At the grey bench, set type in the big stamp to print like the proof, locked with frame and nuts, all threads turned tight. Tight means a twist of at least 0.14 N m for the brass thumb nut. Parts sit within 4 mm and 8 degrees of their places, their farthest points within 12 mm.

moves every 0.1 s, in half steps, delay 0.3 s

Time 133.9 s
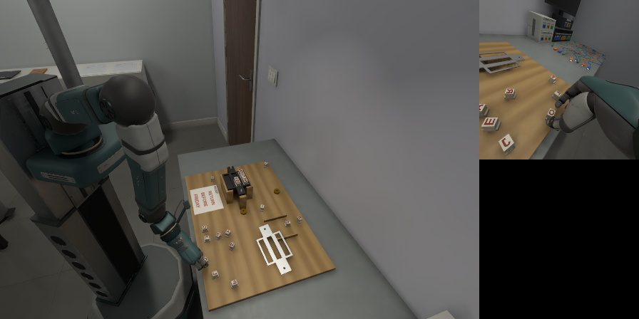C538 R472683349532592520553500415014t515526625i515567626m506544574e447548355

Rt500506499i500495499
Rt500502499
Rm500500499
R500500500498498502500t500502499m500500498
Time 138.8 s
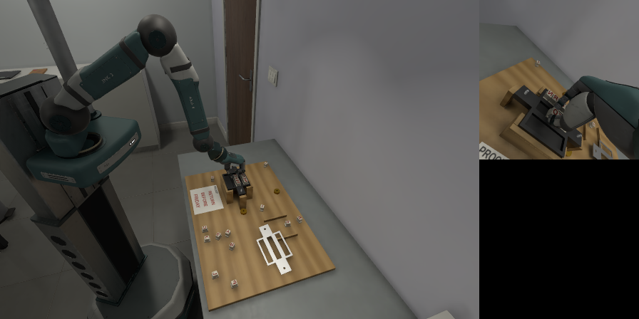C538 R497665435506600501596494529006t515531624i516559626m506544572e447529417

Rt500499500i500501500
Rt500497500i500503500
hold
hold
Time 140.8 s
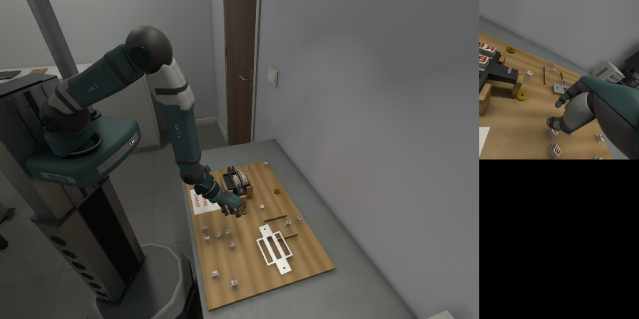C538 R494672380504599510595499468014t515526624i515567626m506544574e451533383

R499522448502514500500
R502518474500506500500
R501512490
R502504496
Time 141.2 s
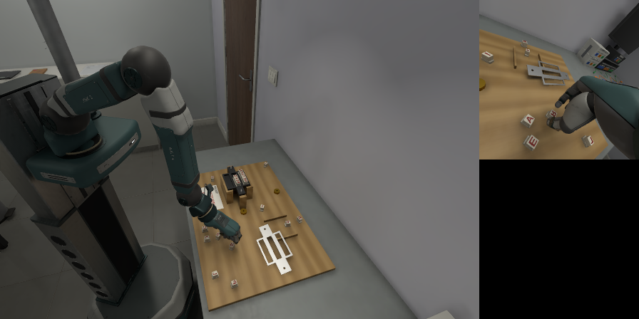C538 R494679364506599512588500452014t515526624i515567626m506544574e452540372

hold
hold
R502506500
R504514502
R506518503
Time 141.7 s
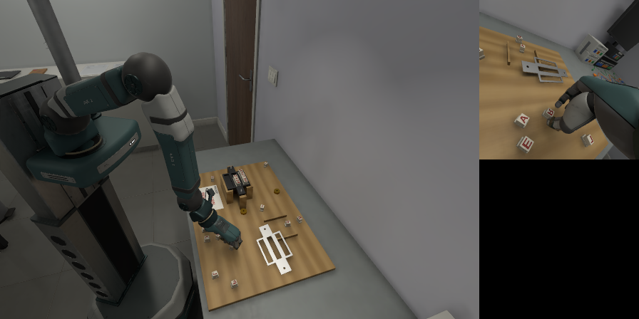C538 R494680363506599512588500452014t515526624i515567626m506544574e452541371

R506516503502502500500t500506500i500493500
R504510502
Rt500506500i500493500
Rt501505500i501494500
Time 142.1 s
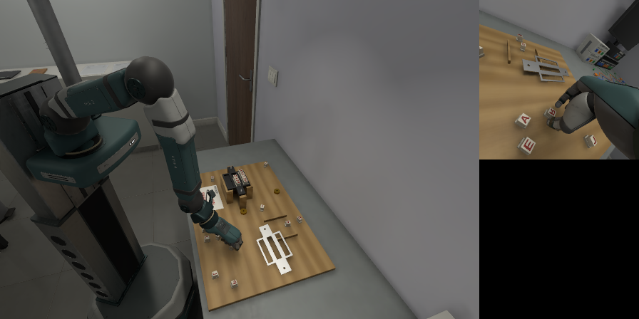C538 R495683363506599512588500452014t515526624i515567626m506544574e454544371

Rt500504500
Rt500501500i500497499
R500500500496496500500t500501499i500496498m500500499
R500500502482476506500m500500498
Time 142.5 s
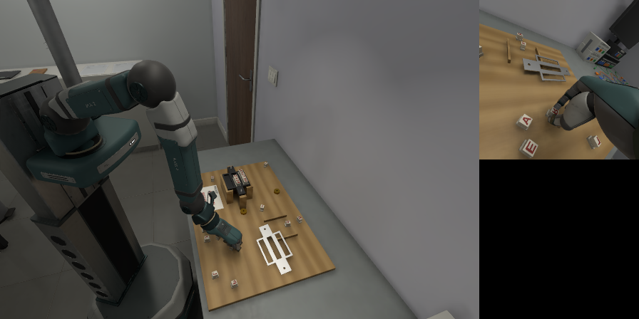C538 R496684363506599513587501451004t515533625i516559626m506544574e454545371

R502502504469454513500i500498499
R503502506463444512500m500500498
R501502506459442510500
R499502506458442504500
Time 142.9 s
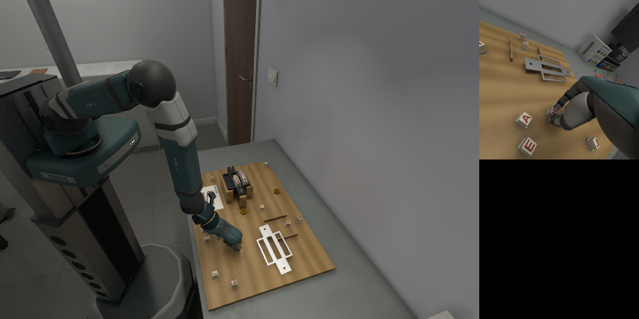C538 R495684363503600505592499462004t515532624i516557625m506544573e454544372

R499504506456444500500
R496504504453446494500
R494506505451448491500
R494508505450452485500
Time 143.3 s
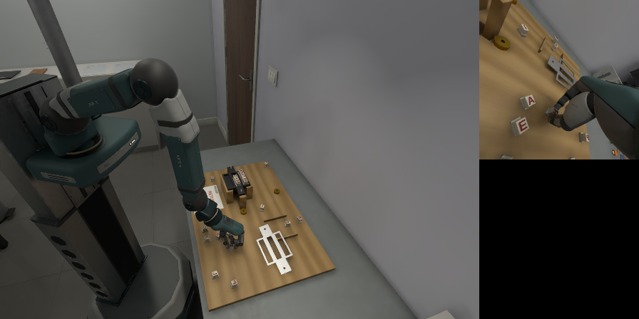C538 R496684363500598479600499499004t515532624i516558625m507544572e455545374

R494508503452460482500i500499500
R496504502469476487500t500501500
Rt500499500i500501500
R500500500498498498500t500496500i500503500
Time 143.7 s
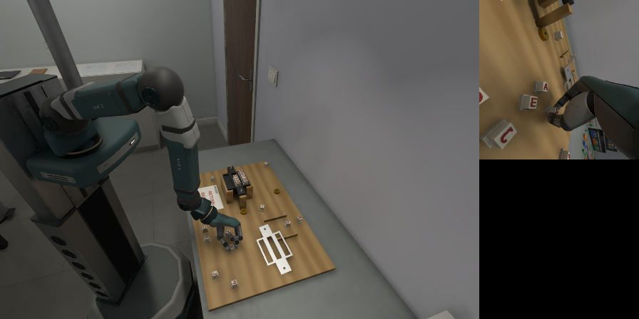C538 R495685363523581447592500540004t515532624i516558625m507544572e458553377

Rt500494500i499505500
Rt500494500i499508500m500500501
Rt500497500m500500502
hold
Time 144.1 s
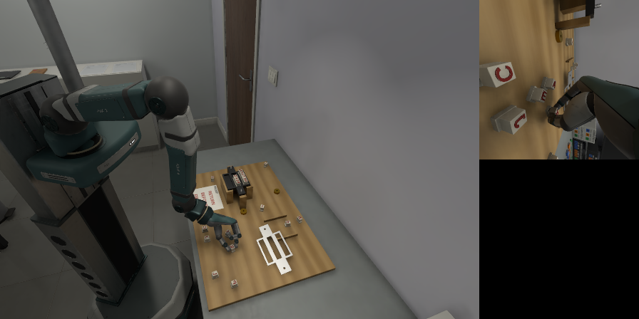C538 R495685363531575441589500546007t515530624i516560625m507544572e459555377

Ri500502500
hold
R500500498504504502500
R503496494529524511500
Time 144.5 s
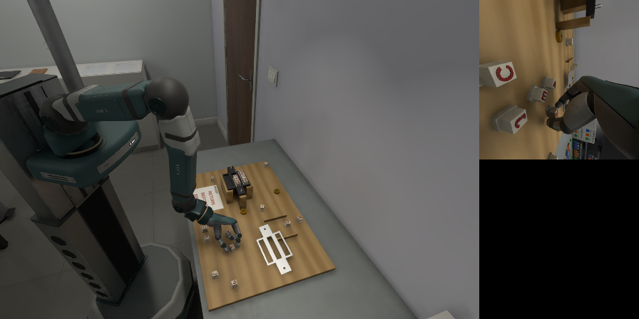C538 R495685363531575441589500546015t515526624i515567625m507544574e459555377

R507490491554546521500
R509486491564562518500
R507488491563568510500
R505492489560572502500
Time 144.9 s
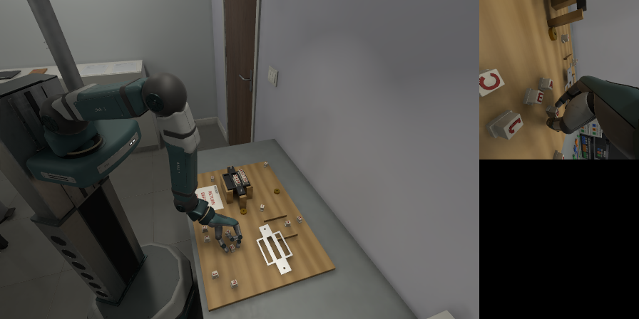C538 R496685362516587453595499531015t515526624i515567625m507544574e457549376

R501494490556576495500
R497498488553576487500
R495500490550576479500
R491502493550576471500
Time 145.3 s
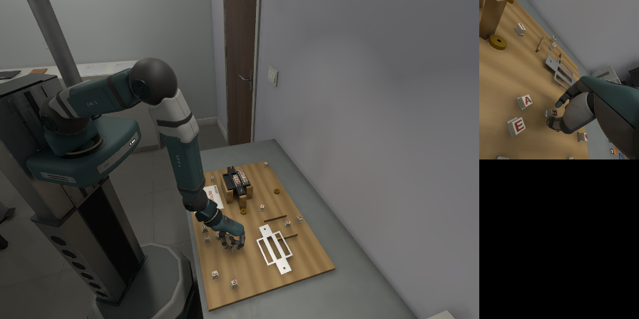C538 R496683362499600493598499478015t515526624i515567625m507544574e454544373

R489506493547572463500
R489508493546568452500
R487510495541558448500
R490506497527536465500
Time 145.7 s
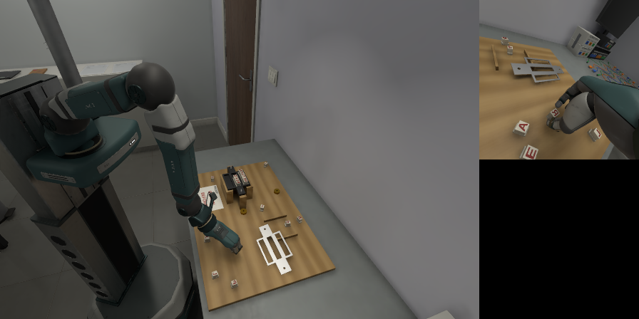C538 R495683362519596521576500435015t515526624i515567625m507544574e454546370

hold
hold
hold
hold
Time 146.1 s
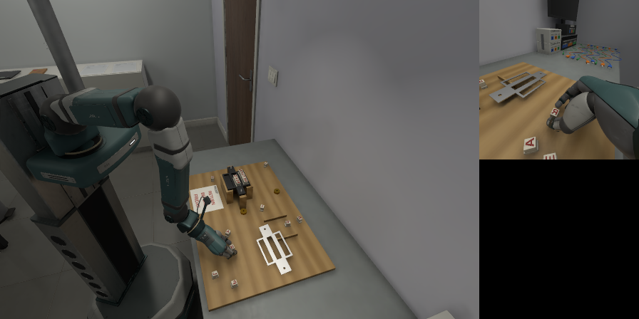C538 R495684361553579531549501413015t515526624i515567625m507544574e456557367

R498500500t500506500i500495500
R498500500500500498500t500511500
Ri500494500
R498500500500500500500t501504500i501494500
Ri501497499
R500500500m500499499
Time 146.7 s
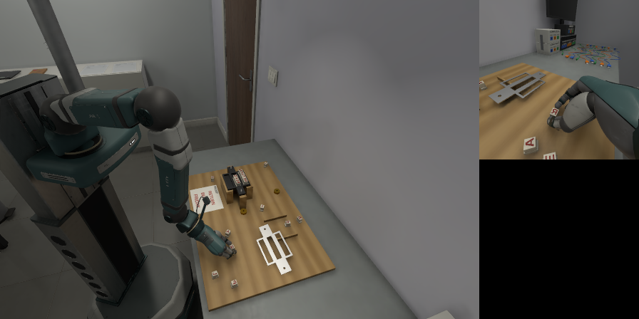C538 R495684361554578530549500413007t515532624i515563626m507544574e456557367

R502500500496496502500
R504498500486482517500t500502499m500500498
R506498499473466535500i500499500
R506496499464454540500
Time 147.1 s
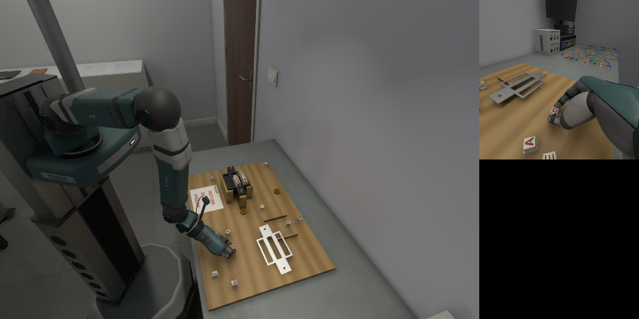C538 R494684361554579530549500413006t515532625i516562625m507544573e456557367

R504496502461448536500
R506498501460446528500
R504500504460444522500
R503500506458444518500t500501500i500499500
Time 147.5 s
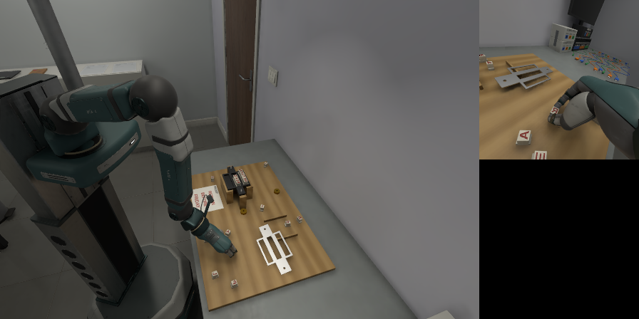C538 R494684361527594523571497429006t515533624i516562626m507544572e454548368

R503500506461448514500t500499500i500501500
R502498502t500496500i500503500
R500496500498498500500t500502499i500497499m500499502
Rm500499501
